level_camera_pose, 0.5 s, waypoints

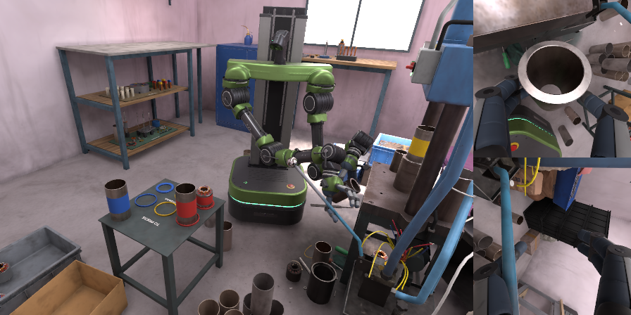R 408 592 782, 16 33 -93, 42 -87 -24, 80, tips 0 -49 146, 12 47 147, -12 48 146. L 508 648 1021, -12 93 -34, -76 -31 -58, 62, tips 0 40 145, 12 -39 147, -12 -39 147. Base. Camera 1119, 2 45 89, 100 -4 0
R602648446516533407542413476080t500500500i500500500m500500500 L627662505488593466424469442062t500500500i500500500m500500500 B500500500

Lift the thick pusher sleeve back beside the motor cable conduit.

R603646445516532407540411477065t500511501 L652634488509575434410478462047t500464489i500531492m500531493
